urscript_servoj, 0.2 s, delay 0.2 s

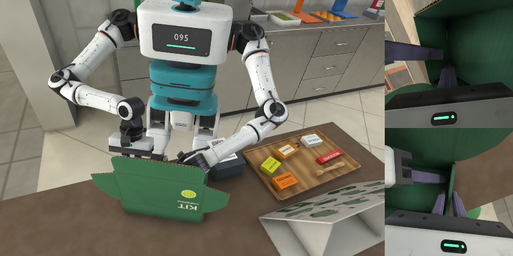R joints 60 28 -73 104 -132 90 69, 498 -96 846, 32 1 -95, 0 -100 -1, 22. L joints 62 20 -82 70 -81 40 -138, 546 -75 818, 14 -73 -68, -10 67 -74, 0. Torso joints 371. Base. Camera 924 121 1502, -74 -5 -67, -13 99 6
servoj([1.0524, 0.4962, -1.2791, 1.8099, -2.3033, 1.5765, 1.2002]) # right
rq_move(212) # right
servoj([1.0778, 0.3474, -1.4370, 1.2299, -1.4215, 0.7006, -2.4031]) # left
rq_move(255) # left
set_torso([0.371])
set_base([0.000, 0.000, 0.0000])

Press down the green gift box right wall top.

servoj([1.1819, 0.4574, -1.2386, 1.8095, -2.2105, 1.7532, 1.1897]) # right
servoj([1.0747, 0.3377, -1.4431, 1.2153, -1.4257, 0.7021, -2.4048]) # left
rq_move(254) # left
set_base([0.000, 0.000, -0.0006])
